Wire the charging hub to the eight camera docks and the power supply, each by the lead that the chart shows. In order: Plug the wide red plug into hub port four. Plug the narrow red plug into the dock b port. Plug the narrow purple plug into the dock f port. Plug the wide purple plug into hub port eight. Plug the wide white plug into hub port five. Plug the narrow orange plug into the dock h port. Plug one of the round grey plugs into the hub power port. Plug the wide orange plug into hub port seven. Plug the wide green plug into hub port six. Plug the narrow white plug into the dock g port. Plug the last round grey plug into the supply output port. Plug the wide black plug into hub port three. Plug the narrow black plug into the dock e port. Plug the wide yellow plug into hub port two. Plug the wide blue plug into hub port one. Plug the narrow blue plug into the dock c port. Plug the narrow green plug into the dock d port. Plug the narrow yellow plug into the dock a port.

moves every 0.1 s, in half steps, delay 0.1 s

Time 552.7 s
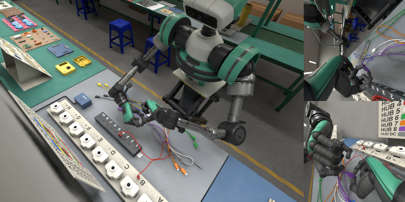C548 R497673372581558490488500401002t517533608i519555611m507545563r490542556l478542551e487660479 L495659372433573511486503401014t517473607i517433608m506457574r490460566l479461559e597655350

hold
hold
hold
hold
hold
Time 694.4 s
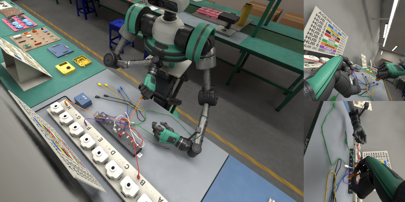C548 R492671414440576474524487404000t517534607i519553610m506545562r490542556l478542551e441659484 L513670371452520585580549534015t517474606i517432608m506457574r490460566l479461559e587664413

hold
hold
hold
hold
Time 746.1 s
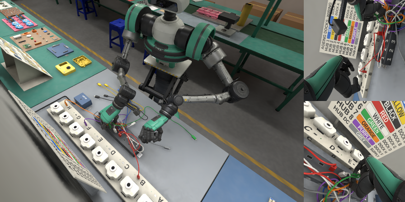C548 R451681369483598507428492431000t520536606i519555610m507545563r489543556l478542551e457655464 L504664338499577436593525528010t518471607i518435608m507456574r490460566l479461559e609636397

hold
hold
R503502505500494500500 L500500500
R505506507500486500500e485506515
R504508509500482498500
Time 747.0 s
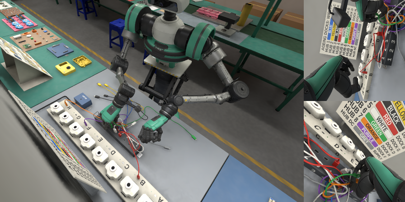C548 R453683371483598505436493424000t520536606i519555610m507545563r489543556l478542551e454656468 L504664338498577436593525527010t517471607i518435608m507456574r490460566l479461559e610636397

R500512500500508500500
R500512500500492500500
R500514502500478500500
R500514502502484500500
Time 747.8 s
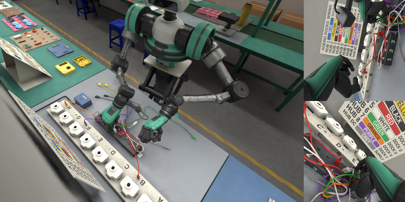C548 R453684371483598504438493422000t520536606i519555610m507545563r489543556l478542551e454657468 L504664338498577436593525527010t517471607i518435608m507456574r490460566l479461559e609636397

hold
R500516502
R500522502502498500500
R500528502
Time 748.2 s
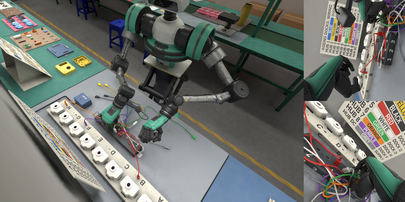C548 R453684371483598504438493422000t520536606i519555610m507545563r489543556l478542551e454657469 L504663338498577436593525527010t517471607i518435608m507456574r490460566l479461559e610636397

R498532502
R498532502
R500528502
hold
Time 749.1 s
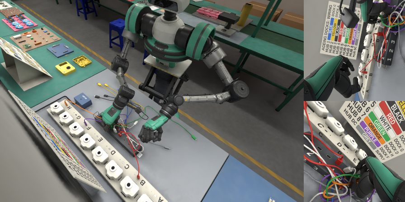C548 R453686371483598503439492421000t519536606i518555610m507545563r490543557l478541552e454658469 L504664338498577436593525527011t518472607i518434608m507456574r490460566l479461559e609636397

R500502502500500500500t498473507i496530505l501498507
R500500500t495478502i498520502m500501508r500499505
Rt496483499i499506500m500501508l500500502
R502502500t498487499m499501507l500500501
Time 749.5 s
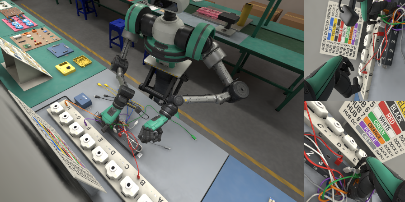C548 R452686371483598503439492421035t515514614i515584615m506543571r490541565l479539559e454658470 L504664338498577436593525527011t518472607i518434608m507456574r490460566l479461559e610636397

Ri500499500
R502500500t501494500
R502498502t502497500m500500501
R502492502t502499500
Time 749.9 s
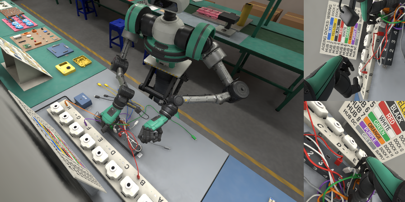C548 R452685371483598503439492421044t513504613i515584615m506544577r490540566l479539560e454658469 L504664338498577436593525527011t518472607i518434608m507456574r490460566l479461559e610636397

R499486504t502500500m501499499
R497478503t502500500m501499498
R494472507t501501501m500500497
R492468509t501501501
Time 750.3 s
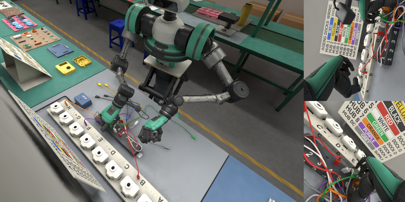C548 R452683371483598503439492421042t515506613i515583615m506543577r490540566l479539560e453657469 L504664338498577436593525527011t518472607i518434608m507456574r490460566l479461559e610636397

R490466508t500501500
R490468508t499501500
R491468506
R491468506t499501500e486490497
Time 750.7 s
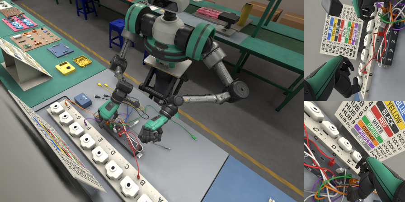C548 R450677373483598503439492422040t516509614i515583615m506544575r490540566l479539560e452657469 L504664338498577436593525527011t518472607i518434608m507456574r490460566l479461559e610636397

R490468508e484490499
R490470510500498502500
R487472514499490504500t498500500
R486476517497478505500t499500500e464498527 L500500502500498500500
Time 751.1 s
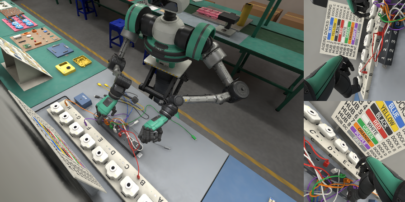C548 R448670374482598503439491421039t515510614i515583615m506544575r490540566l479539560e448655470 L504664338498577436593525527011t518472607i518434608m507456574r490460566l479461559e610636397

R482482525494464509500e447500548 L498502510504494501500
R479486532493454513500 L491506521507490504500
R476488538493446515500 L483514539517478508500
R476490538490442516500 L475522558524468511500
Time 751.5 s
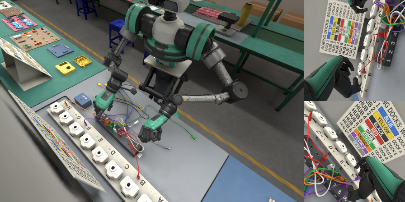C548 R445667378476597495458485410038t514510614i515583615m506544575r490540566l479539560e440655477 L504664340500578438592525531011t518472607i518434608m507456574r490460566l479461559e608637397

R476490538490440516500 L470526573532458515500
R476490538490440516500 L466530581534454515500
R476488538490440516500 L465530587535452516500
R476488538490440516500 L465532589537452516500
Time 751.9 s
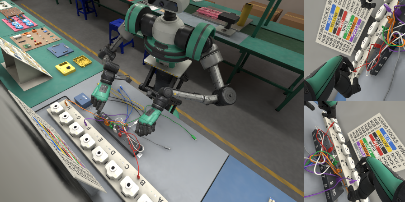C548 R440664385470593478500477403038t514510614i515583615m506544575r490540566l479539560e429654495 L498669353506589455578524558011t518472607i518434608m507456574r490460566l479461559e598649400

R476490538491440514500 L465532589537450516500
R476490536491440514500 L463532586535450516500
R476490534491442514500 L466530581534454515500
R476490534493444515500 L470528573532460513500
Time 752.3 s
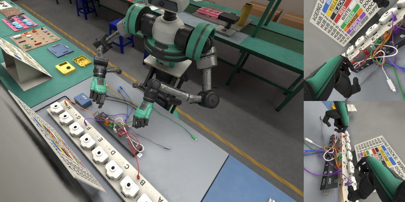C548 R435662393473587458546474415039t514510614i515583615m506544575r490540566l479539560e417642514 L490677374505599484547512587011t518472607i518434608m507456574r490460566l479461559e578663409

R476490536493444515500 L478520555525470509500
R476488536491442514500 L486514538515480505500
R474488535491440514500 L492506517507490504500
R474488535490440516500
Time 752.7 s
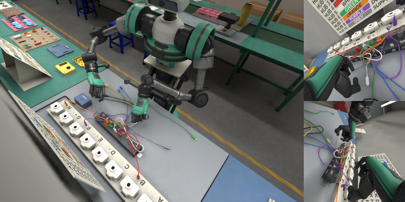C548 R431659400482581444577477441039t514510614i515583615m506544575r490540566l479539560e413633522 L486680385500600500529500596011t518472607i518434608m507456574r490460566l479461559e572667414

R476488536490440516500 L500500500
R478488536491438514500
R478488536493438515500
R476490536492440517500
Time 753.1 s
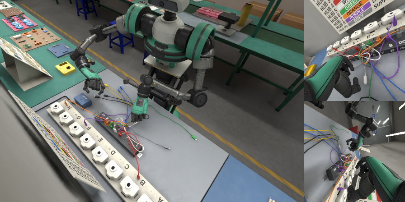C548 R428657406496577436595484474039t514510614i515583615m506544575r490540566l479539560e413633522 L486680385499600500529500596011t518472607i518434608m507456574r490460566l479461559e572667414

R478490534492444517500
R479492532493448513500
R485492523496460509500
R491496514498474508500
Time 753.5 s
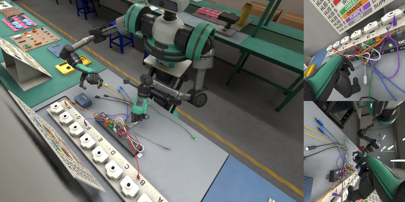C548 R424655413515573433599495516039t514510614i515583615m506544575r490540566l479539560e412633516 L486680385499600500529500596011t518472607i518434608m507456574r490460566l479461559e572667414

R496498507499486504500
hold
hold
hold
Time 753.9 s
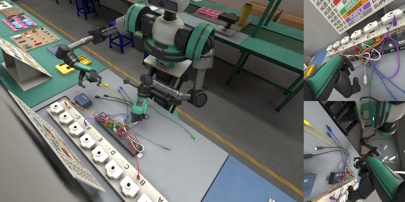C548 R423654415519572434597497525039t514510614i515583615m506544575r490540566l479539560e412633515 L486680385500600500529500596011t518472607i518434608m507456574r490460566l479461559e572667414

hold
Lt504498501i499497502m500500502
Lt525486502i499483509m499501515r500501507l500500501
Lt542468495i501449506m497472545r498493532l500501513
Lt542452481i504438493m497419543r494453553l492479540
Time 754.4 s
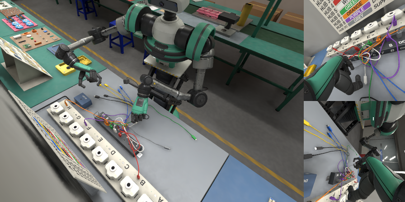C548 R423654415519573434597497525039t514510614i515583615m506544575r490540566l479539560e412633515 L486680385500600500529500596009t535464610i516422616m506458586r490461571l479461561e572667414

Lt520446470i509448480m499400512r490409531l483435536
Lt493454471i509474483m501428484r493412499l481424511
Lt488474483i506490491m501471483r500450481l486444486
Lt493491494i501501501m500494495r502486491l496482490
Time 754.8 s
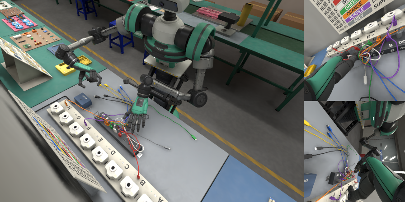C548 R423654415519573434597497525039t514510614i515583615m506544575r490540566l479539560e412633515 L486680385500600500529500596028t560399576i526359599m504354609r481365606l459386593e572667414

Lt499508506i493522519m499520512r502505504l498496496
Lt494523513i490554529m499568515r503544517l502517509
Lt483536512i493580521m501595481r506585496l512557508
Lt471543501i498568506m503573454r506582459l519574479
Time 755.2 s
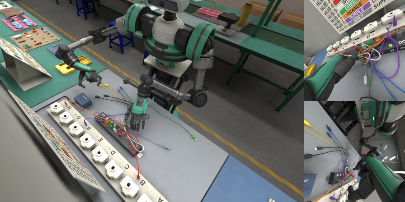C548 R423654415519573434597497525039t514510614i515583615m506544575r490540566l479539560e412633515 L486680385500600500529500596000t554413586i518398625m503404625r485394619l460395598e572667414

Lt474534494m502531455r504545447l514553460
Lt483521494i501513497l509518468
Lt493507496i500504499l503502488
Lt497502497i500503499l501500495
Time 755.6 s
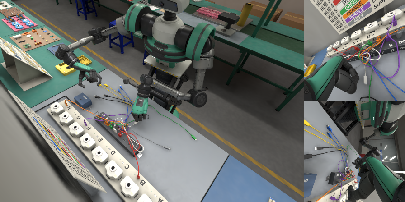C548 R423654415519573434597497525039t514510614i515583615m506544575r490540566l479539560e412633515 L486680385499600500529500596000t525454584i517450625m506457575r490459567l477462564e572667414

L497506503494498501500t499501498l500499496
L494516511483498503500t499501499e514502503
L490528520472500506500t497501499i500501500l500500499e523504509
L484536527463500511500e525508516
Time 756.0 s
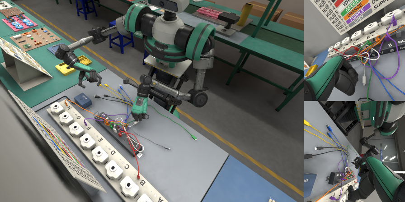C548 R423654415519573434597497525039t514510614i515583615m506544575r490540566l479539560e412633515 L485683386498600493528507596000t523455581i517452625m506457574r490460567l478461560e572667415

L484540527463500511500
L489536522472500508500
L494530511483500504500
L497526503
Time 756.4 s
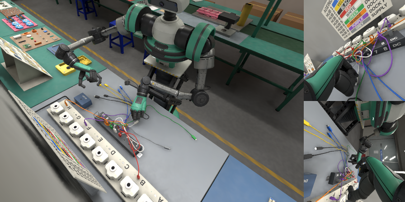C548 R423654415519573434597497525039t514510614i515583615m506544575r490540566l479539560e412633515 L482690390492596472527529592000t521456581i517453624m506457574r490460566l478461560e576669418

L506520501
L515512505
L524506503
L527502498
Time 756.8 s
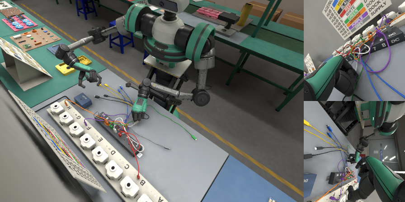C548 R423654415519573434597497525039t514510614i515583615m506544575r490540566l479539560e412633515 L483693391492595470527531591000t521456581i517453624m506457574r490460566l478461560e579669419

L527500487
L525498481
L521500476
L518500473
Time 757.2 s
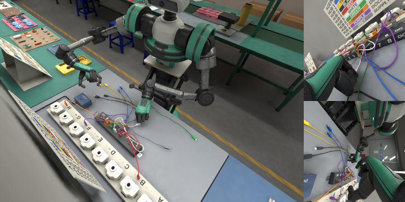C548 R423654415519573434597497525039t514510614i515583615m506544575r490540566l479539560e412633515 L489693388492595470527531591000t521456581i517453624m506457574r490460566l478461560e584668419

L516498473e520486484
L513492476e516488483
L507478485504500499500
L500458500511500498500
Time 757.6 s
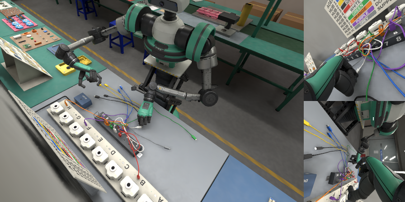C548 R423654415519573434597497525039t514510614i515583615m506544575r490540566l479539560e412633515 L492693383492595471527530591000t521456581i517453624m506457574r490460566l478461560e588666416

L494436507520500494500
L494424511531500490500
L494424511537500489500
L494432509535500491500e439494477
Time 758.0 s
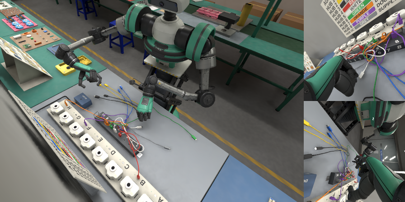C548 R423654415519573434597497525039t514510614i515583615m506544575r490540566l479539560e412633515 L491680385496599486528515595000t521456581i517453624m506457574r490460566l478461560e583666414

L497454505524500493500
L500476502
L502494502504500499500
hold
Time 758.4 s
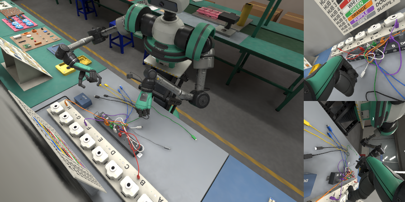C548 R423654415519573434597497525039t514510614i515583615m506544575r490540566l479539560e412633515 L491672386500600500528500596000t521456581i517453624m506457574r490460566l478461560e573665410

L500500500
Li500498501
Lt500499507i499490503
Lt498507527i497472505
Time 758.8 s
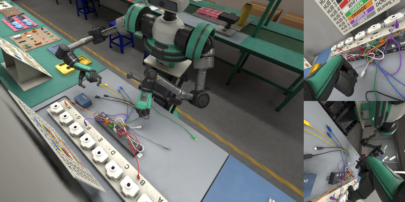C548 R423654415519573434597497525039t514510614i515583615m506544575r490540566l479539560e412633515 L491672386500600500528500596000t521456581i517452625m506457574r490460566l478461560e573665410

Lt496530541i498456502
Lt495553532i499456497l501500500
Lt496546514i500469495
hold
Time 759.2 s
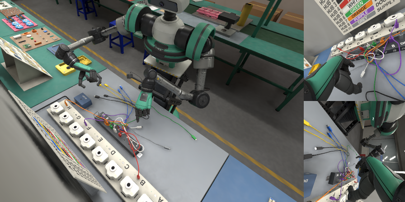C548 R423654415519573434597497525039t514510614i515583615m506544575r490540566l479539560e412633515 L491672386500600500528500596050t516495625i515404627m506457574r490460566l478461560e573665410

Lt499509498
hold
R500500500500502500500 L502498498500502500500
R500502500502508498500 L506488493500504500500
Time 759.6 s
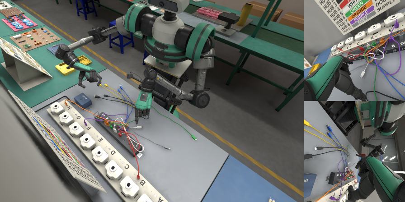C548 R423654415519573434597497525039t514510614i515583615m506544575r490540566l479539560e412633515 L491672386500600500529500596071t515512623i515395624m506457574r490460566l478461560e574665410

R500504500505514497500 L512476484500510500500
R498508500508526491500 L522462466500518500500
R498514502511538488500e500490537 L534454448500528500500
R498518502514548484500e500484547 L544458430500536500500
